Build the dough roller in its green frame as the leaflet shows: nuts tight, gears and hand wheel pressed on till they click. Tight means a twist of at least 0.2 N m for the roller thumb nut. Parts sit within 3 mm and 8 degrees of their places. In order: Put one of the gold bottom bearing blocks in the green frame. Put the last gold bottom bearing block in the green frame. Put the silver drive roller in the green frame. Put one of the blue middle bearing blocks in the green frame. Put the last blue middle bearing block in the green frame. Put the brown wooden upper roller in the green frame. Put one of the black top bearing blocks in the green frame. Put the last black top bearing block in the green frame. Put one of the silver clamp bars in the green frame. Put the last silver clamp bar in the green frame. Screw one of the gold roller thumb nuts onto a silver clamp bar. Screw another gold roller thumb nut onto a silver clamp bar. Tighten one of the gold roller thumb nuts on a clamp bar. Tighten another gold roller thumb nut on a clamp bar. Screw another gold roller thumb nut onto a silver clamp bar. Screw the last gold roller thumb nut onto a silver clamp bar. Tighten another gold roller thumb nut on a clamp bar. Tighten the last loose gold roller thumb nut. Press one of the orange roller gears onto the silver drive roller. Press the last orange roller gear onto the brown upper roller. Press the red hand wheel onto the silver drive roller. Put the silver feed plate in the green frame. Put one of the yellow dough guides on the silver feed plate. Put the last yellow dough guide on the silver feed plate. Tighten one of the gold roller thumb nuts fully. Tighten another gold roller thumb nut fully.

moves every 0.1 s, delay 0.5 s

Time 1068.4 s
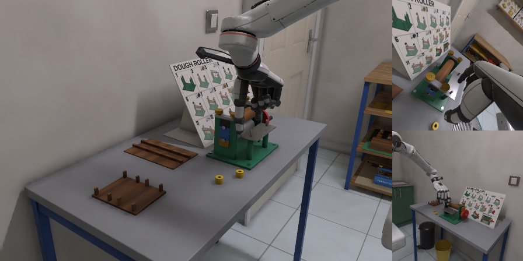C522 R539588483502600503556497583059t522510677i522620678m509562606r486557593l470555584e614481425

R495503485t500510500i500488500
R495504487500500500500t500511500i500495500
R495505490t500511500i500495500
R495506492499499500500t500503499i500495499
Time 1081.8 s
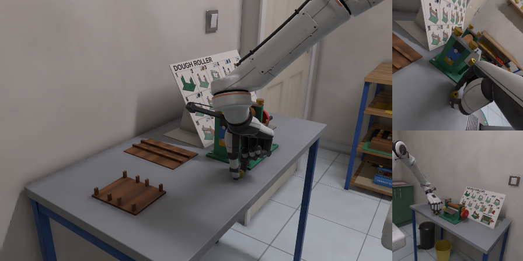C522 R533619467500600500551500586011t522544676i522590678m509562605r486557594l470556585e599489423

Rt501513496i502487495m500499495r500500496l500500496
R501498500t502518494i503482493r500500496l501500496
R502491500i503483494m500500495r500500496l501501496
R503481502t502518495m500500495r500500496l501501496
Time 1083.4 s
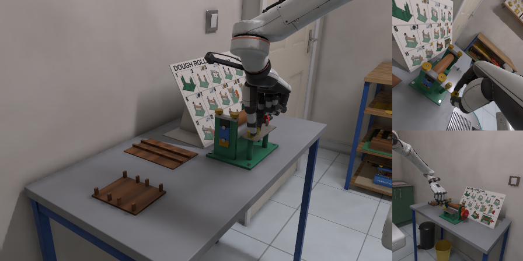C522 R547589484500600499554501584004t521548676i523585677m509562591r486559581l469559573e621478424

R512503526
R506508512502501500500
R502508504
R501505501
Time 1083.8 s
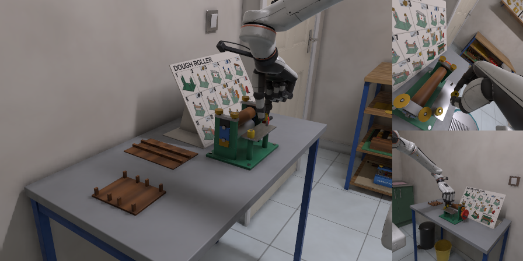C522 R556587504500600499557501582005t521548676i523585677m509564589r485560580l469559573e623478429

hold
R501500500
Rt503518494i502484495r500501499
hold
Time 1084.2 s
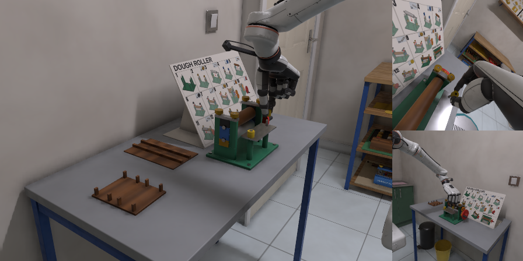C522 R559589511500600500558500581005t521548676i523585677m509564589r485560580l469559573e622479432

hold
R501501500
R501503501499500499500
R501505501
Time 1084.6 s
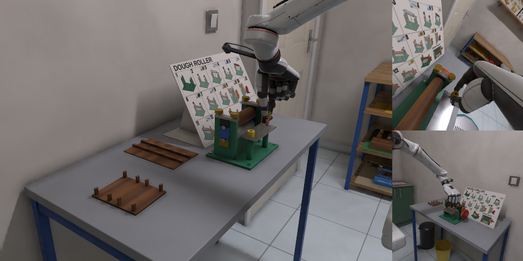C522 R559590511501600501558499581005t522548676i523585678m509564589r485560580l469559573e622479432

R501505500
R501507499
R501508500
R501505500
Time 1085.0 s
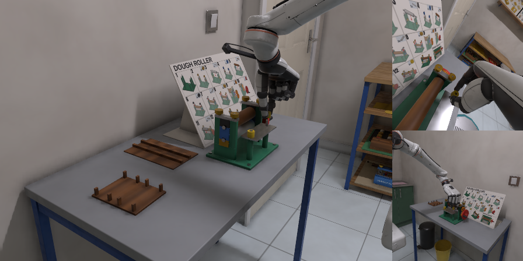C522 R559591512501600500558499581005t522549676i523586678m509564589r486561580l469559573e621479432

hold
hold
R501502500
R501505500
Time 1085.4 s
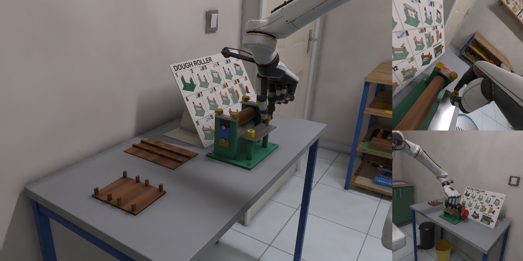C522 R559594512502600500558499581005t522549676i523586678m509564589r486561580l469559573e620480433

R501507500
R501506500t502512496i502487496
R501503500t501504499i501496499
R501501500t500499500i500501500
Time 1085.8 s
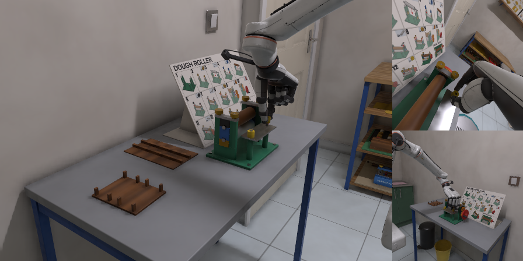C522 R559595512501600500558499581005t522549676i523586678m509564589r486561580l469559573e619480433

Rt500499500
Rt500499500i499502500
Rt500498500i499502500
Rt500497500i499504500
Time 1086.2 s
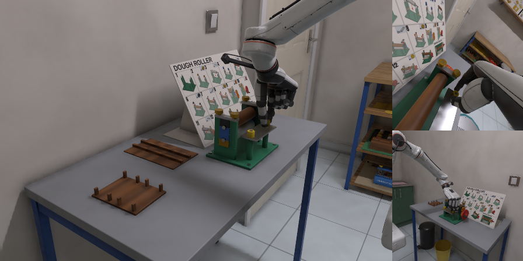C522 R559597512502600500558499581006t522548676i523586678m509564589r486561580l469559573e618481434

Rt500497500i500503500
hold
R501494499
R501486499
R501477491t500499500m500501504r500497504l500500503
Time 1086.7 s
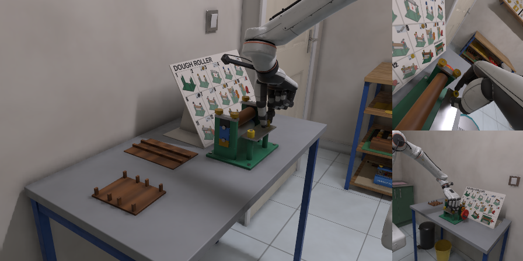C522 R559598512502600500558499581011t522545676i522589678m509564589r486561580l469559573e618481434

R501470479i499501500m500497510r501497509l500497507
R500465469m500499506r500500507l500498504
R500465466t500499501m500499509r500499504l501498506
R501471470m499500507r500500503l501499505
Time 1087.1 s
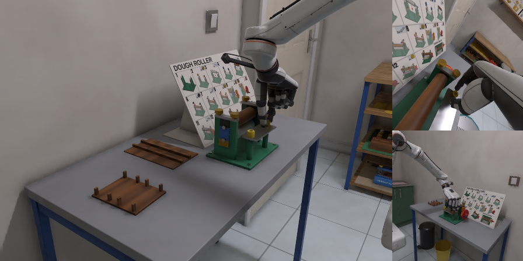C522 R559595511501600500558499581014t522543676i522591678m509564589r486561580l469559573e620480433

R501479478t500499500m499500507r500500503l501499505
R501487486r500500503
Rm500500502r500500503l501500502
hold
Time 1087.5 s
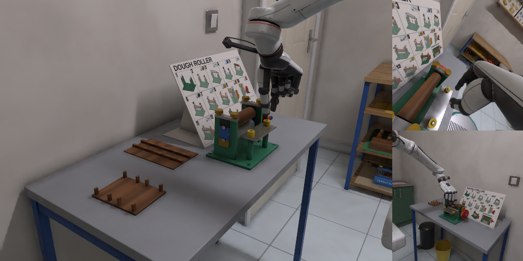C522 R559581500501600501558499581014t521542676i521593678m509562598r486559588l469557579e627476426

Rr500499502
hold
Rt500498501i500502501m499500502
Rt499487503i501516503m498502517
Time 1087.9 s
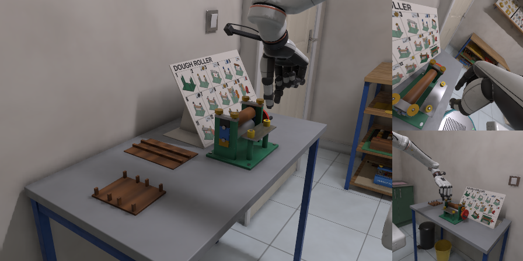C522 R558575494501600501558499581015t521541676i521593678m509562604r486558592l470556584e631475423

Rt499467503i505535503m497514545
Rt500454500i510542500m498554565
Rt501462497i506531497m498582551
Rt501476495i507521495m501559524
Ri504511497m504532502
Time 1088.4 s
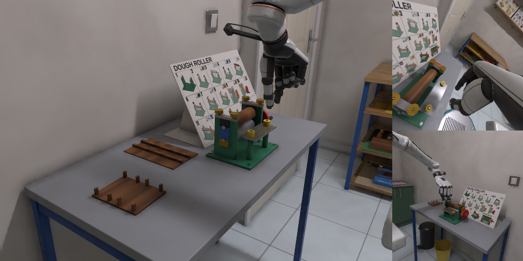C522 R559575494502600500558499581017t521539677i522595679m508561606r486557594l470556585e631475423

Rm503513499
hold
hold
hold
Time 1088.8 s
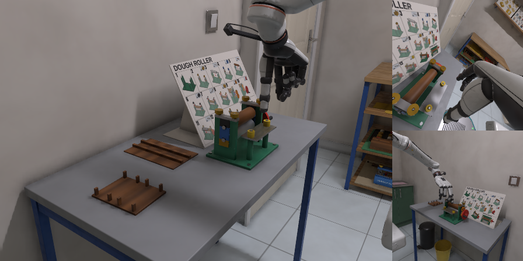C522 R559575494502600500558499581121t521491677i530639680m505628678r486557594l470556585e631475423

hold
R498499499500499500500t500510502i500496501m500495500
R495499499500497500500t500516502i500490501m500490500
R494500499500497500500t500516501i500487501m500488500
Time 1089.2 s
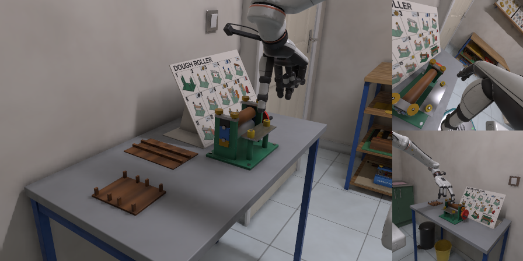C522 R559575494502600500558499581136t521484675i534649677m509649678r486557594l470556585e631475423

R494500499500497500500t500511500i500489500m500488500
R494499499500497501500t500510500i500490500m500488500
R494499499500496501500t500513500i500490500m500488500
R494499499500496500500t500512500i500490500m500488500
R494500498500497500500t500510500i500490500m500488500
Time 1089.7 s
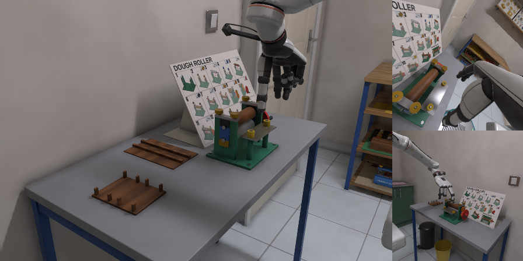C522 R557575493502600500556499583118t522500677i534638678m509639678r486557594l470556585e630475423

R494500499500497501500t500509500i500490500m500488500
R494499499500497501500t500509500i500489500m500488500
R494499499500497500500t500508500i500489500m500488500
R494500499500497500500t500508500i500488500m500488500
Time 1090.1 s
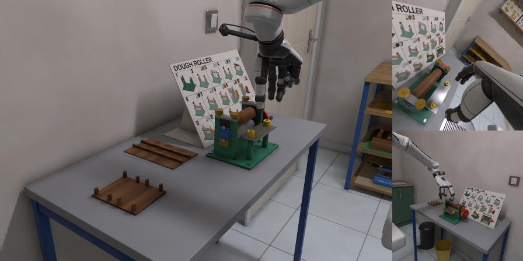C522 R554575493502600500551499586089t522514677i534624678m508624678r486557594l470556585e629476423

R495500499500497501500t500509500i500487500m500488500
R495499499500496501500t500510500i500487500m501488500
R494498499500496500500t500510500i500493500m501495500
R494499499500497500500t500504500i500494500m500496500
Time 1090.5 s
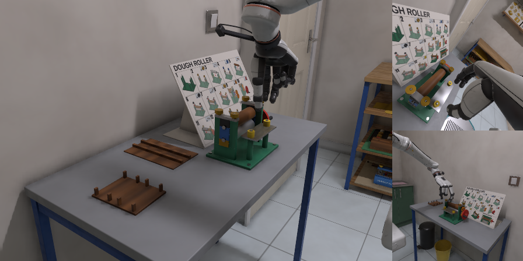C522 R550575492502600500547499588063t522525677i534611678m508608678r486557594l470556585e628476423

R494500499500497501500t500504500
R494499499500497501500t500504499i500496499m500496499l500500499
R494499499500497500500t500502500i500499500m500499500l500499500
R494499499500497500500
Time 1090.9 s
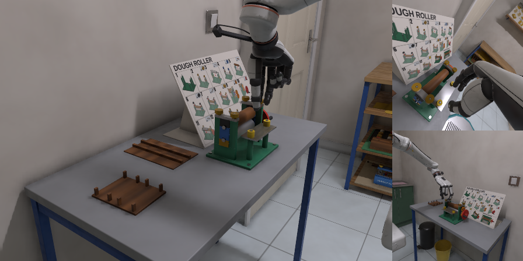C522 R547575492501600500542500591037t522536677i534595679m509594678r486557594l470556585e628476423

R495500498500496500500i500501500m500501500
R495500498500496501500m500501500
R495499499500497501500
R494499500500497501500
